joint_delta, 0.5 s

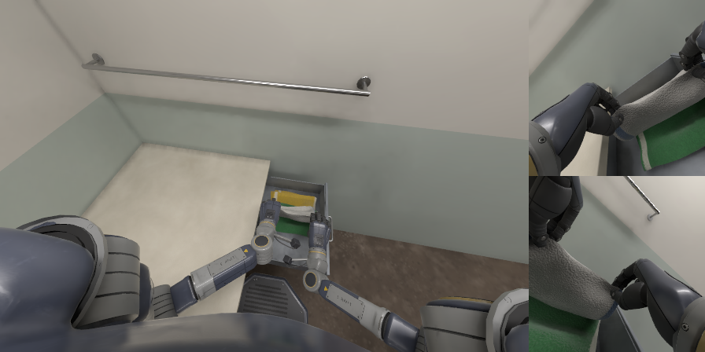R joints -84 -26 20 73 -99 -69 135, 416 -147 818, 80 -4 -60, 60 -3 80, 0, tips 17 45 122, 20 61 126, 4 60 127, -13 52 122, -28 54 109. L joints -60 -9 9 87 -64 -47 82, 428 12 825, 45 -2 -89, -89 5 -45, 3, tips 17 -44 121, 20 -63 126, 3 -61 126, -12 -56 122, -27 -57 109. Torso joints 674. Base. Head 9 54. Camera 104 10 1525, 58 9 -81, 15 -99 0

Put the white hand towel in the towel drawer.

R513489467515523495489499t501521489i500481493m501489495r500500500 L497486486507516487504497t502480490i501518493m502508496r500502499l500500500 B500500500
